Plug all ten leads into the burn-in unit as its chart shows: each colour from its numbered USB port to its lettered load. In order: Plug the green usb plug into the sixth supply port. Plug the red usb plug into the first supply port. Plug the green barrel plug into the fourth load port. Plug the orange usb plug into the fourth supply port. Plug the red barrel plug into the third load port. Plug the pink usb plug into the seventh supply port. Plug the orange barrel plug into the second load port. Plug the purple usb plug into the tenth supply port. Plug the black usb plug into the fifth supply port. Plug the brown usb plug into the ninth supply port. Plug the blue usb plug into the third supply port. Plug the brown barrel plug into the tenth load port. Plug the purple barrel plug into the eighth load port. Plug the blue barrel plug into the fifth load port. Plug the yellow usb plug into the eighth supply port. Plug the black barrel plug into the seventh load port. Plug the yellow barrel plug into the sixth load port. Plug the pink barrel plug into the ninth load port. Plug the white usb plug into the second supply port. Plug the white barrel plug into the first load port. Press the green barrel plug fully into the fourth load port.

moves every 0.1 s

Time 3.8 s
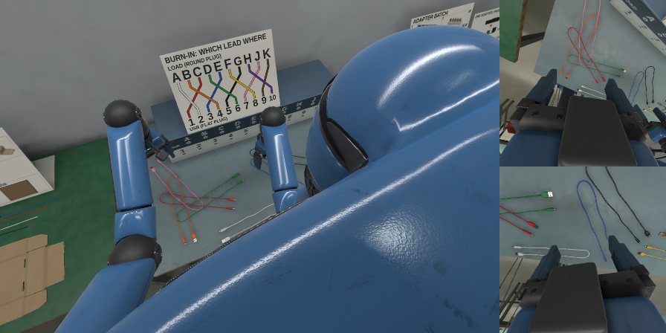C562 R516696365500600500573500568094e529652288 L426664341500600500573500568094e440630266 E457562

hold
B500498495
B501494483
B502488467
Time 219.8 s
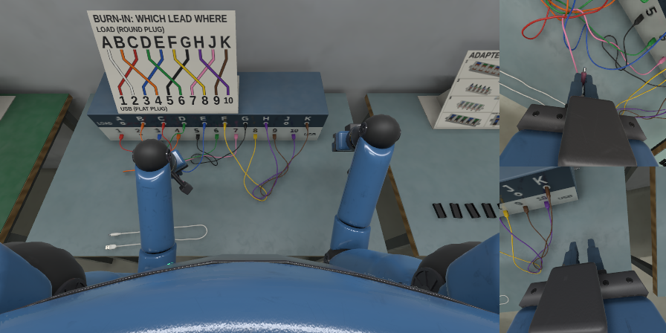C562 R569655351501591542600499500020e557650265 L441667334493595529583490555008e446652249 E500562

R548509501497500500500 L554497502501519500500
R540511503497500500500 L554498503501519501500
R533512505498500500500 L554498505501519501500
R522513507 L554498506500519501500
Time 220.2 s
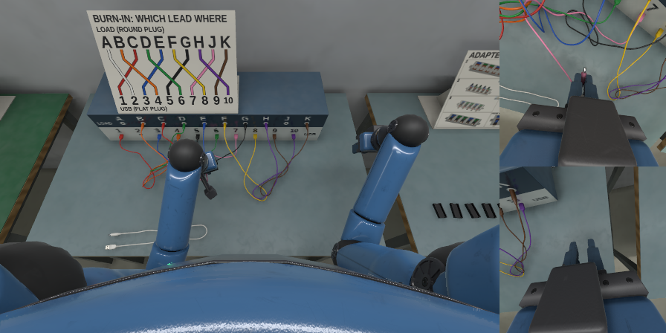C562 R589660353500592538600500501020e562649268 L467666336500595532596492525008e447652251 E500562

R513512508 L553498507500519502500
R506507505 L551499508500516503500
L547500509499513502500
R500500500 L541500508498509501500
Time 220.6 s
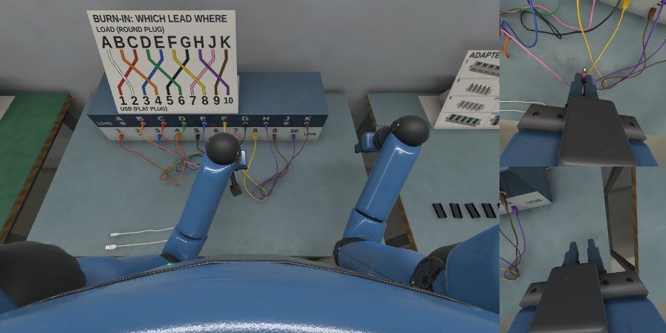C562 R591663355500592538600500501020e563649269 L488666340503595530600496503008e452651260 E500562

L535500508498505501500
L528500507498502501500
L520500506498500501500
L510500503
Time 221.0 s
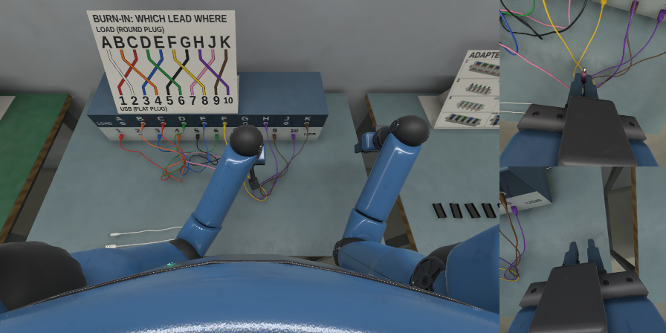C562 R591663355500592538600500500020e563649269 L499666343501596527600498501008e459648268 E500562

L503500501
hold
hold
L510499502
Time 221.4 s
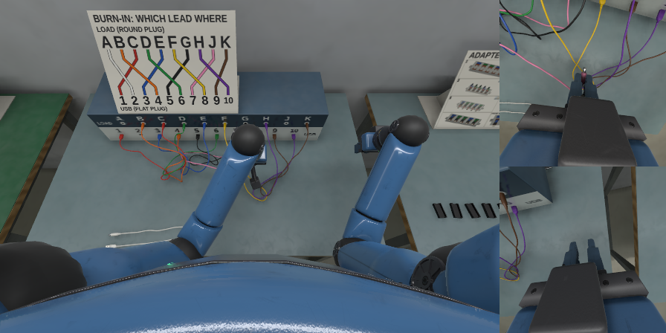C562 R591663355500592538600499500020e563649269 L500666343502596527600498501008e460648269 E500562

L521499506
L529499511
L534499516
L537500522499500500500
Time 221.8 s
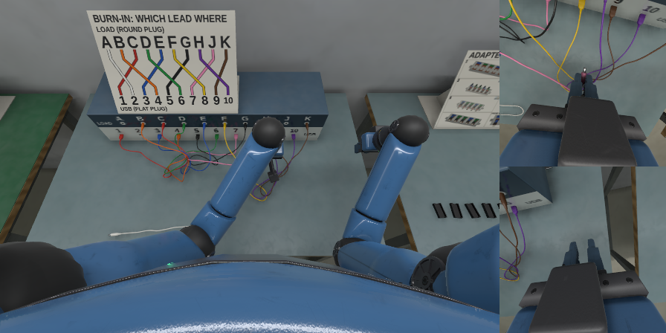C562 R591663355500592538600499500020e563649269 L513666349501596527600499501008e467645275 E500562

L538501528499500500500
L535502532
L532503534500500500500
L526504534499500500500
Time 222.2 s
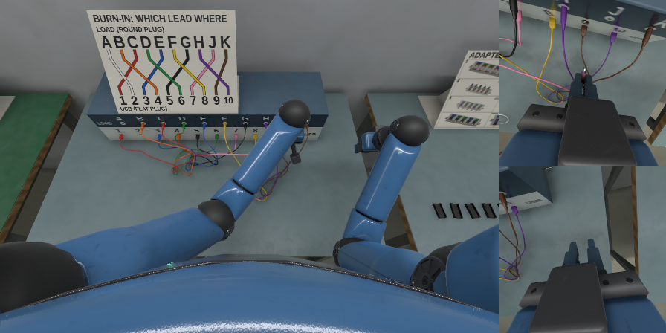C562 R591663355500592538600499500020e563649269 L527668361500597526600500501008e478636288 E500562

L520506534
L513507532
L507507528
L502507523
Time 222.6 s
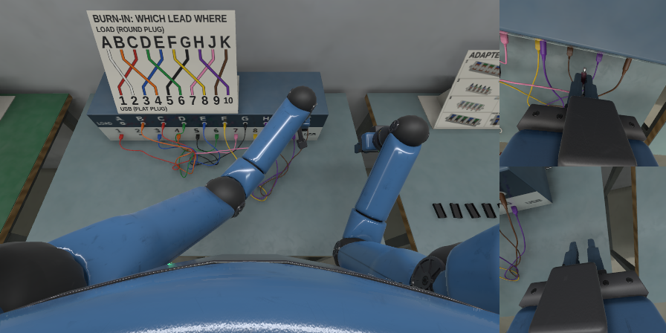C562 R591663355500592538600499500020e563649269 L533671376500597525600500501008e485626298 E500562

L499506518500500500500
L499503510
hold
hold
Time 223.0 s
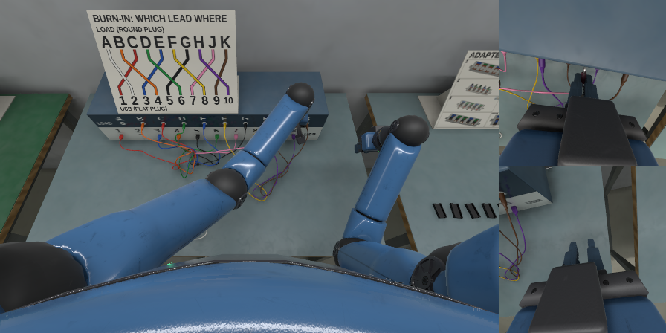C562 R591663355500592538600500500020e563649269 L533672380500597525600500501008e486622302 E500562

hold
hold
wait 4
L501499502
L502500504500501500500
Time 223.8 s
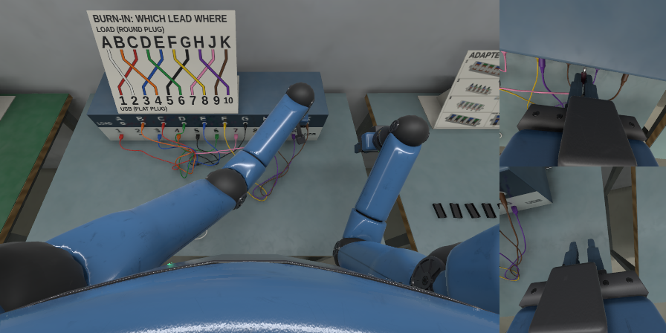C562 R591663355500592538600500500020e563649269 L533672380500597525600500501008e486622302 E500562

L501500505
L500499505
L500499505
L500500505
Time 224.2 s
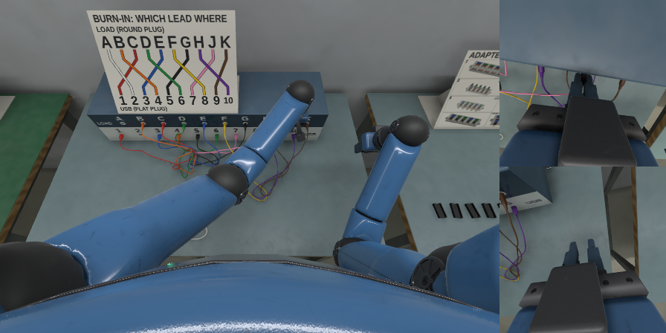C562 R591663355500592538600500500020e563649269 L533672382500597524600500500008e486620304 E500562

L500500505
L500500506
L501500507
R500501501499500500500 L501500508
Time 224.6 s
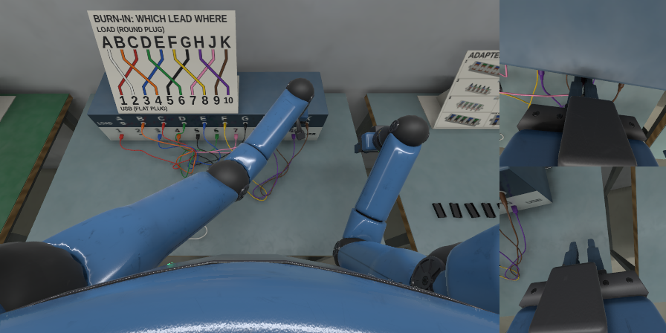C562 R591663355500592538600499500020e563649270 L533672384500597524600500500008e487618306 E500562

R500501501 L500500509
L500500510
L501500506
L501500502
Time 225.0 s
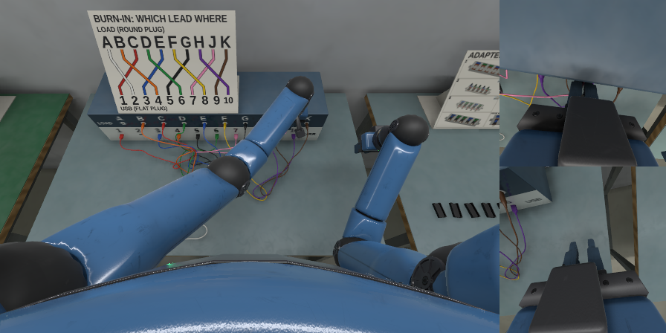C562 R591663355500593538600499500020e563649270 L533672386500597523600500500008e487617307 E500562

L501500500
R500500501 L500499498
L500499497
hold
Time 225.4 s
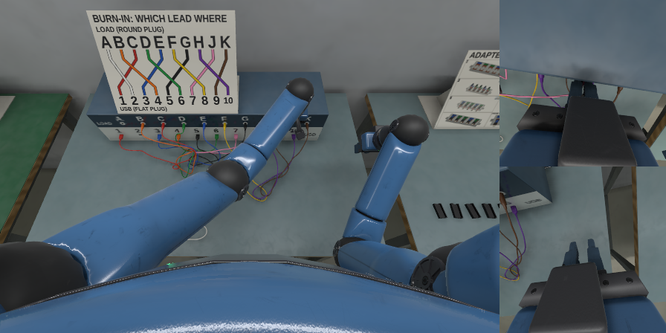C562 R591663355500593537600500500020e563649269 L533672384500597525600500500008e486619304 E500562

hold
L500499499
L500499499500500500500
hold
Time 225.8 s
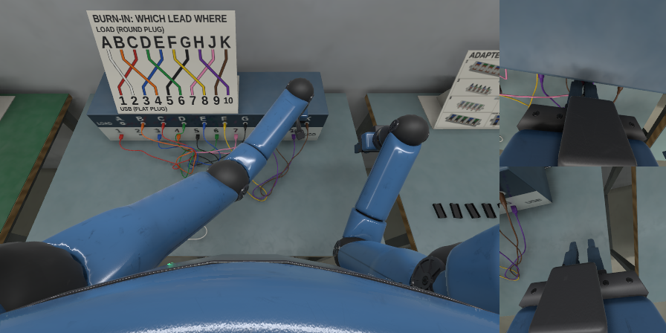C562 R591663355500593537600499500020e563649269 L533673385500597525600500500008e487619305 E500562

hold
L500499499
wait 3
L500499499500500500514
L500499499500500500513
hold
hold
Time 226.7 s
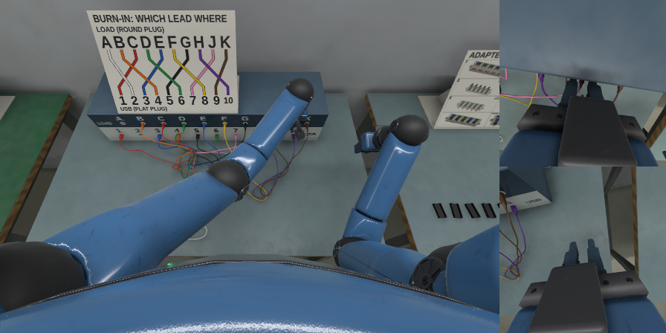C562 R591663355500593537600499500020e563649269 L533672385500597525600500500022e487619305 E500562

L500500500500500500504
L499496494
L497488483
L491483473500498500500
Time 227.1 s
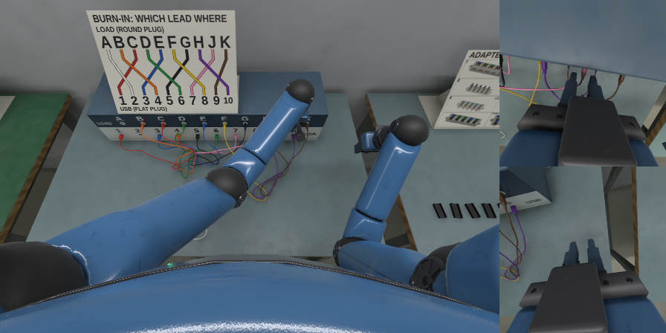C562 R591663355500593537600500500020e563649269 L532669379500597525600500500026e485622302 E500562

L482482466499495500500
L474484463499491499500
L468487463500487498500
L463490464502483496500
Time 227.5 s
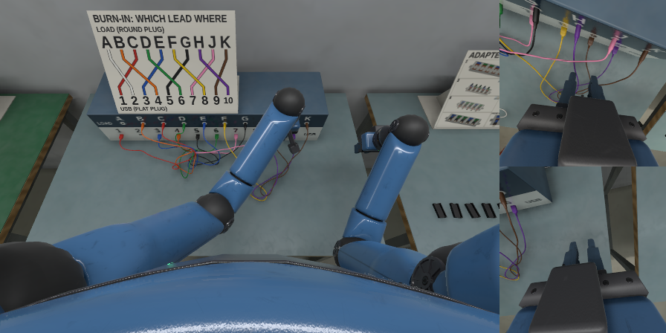C562 R591663355500593537600500500020e563649270 L521662364499597526599497516026e478634291 E500562

L461493465504482494500
L459496466505481493500
L458498467506481493500
L457499469505481493500
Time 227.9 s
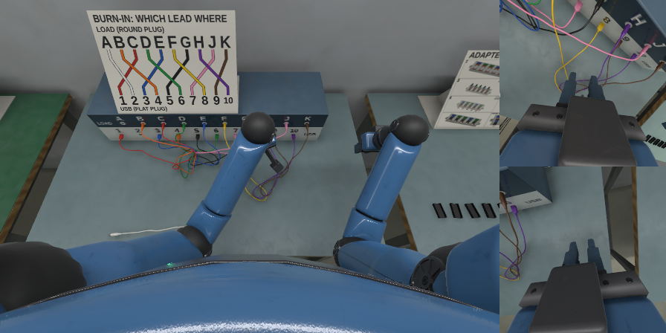C562 R591663355500593537600500500020e563649270 L503660349502594534590483541026e465646275 E500562

L456500470504481493500
L456502470503481494500
L455503471503481495500
L454504472502480496500
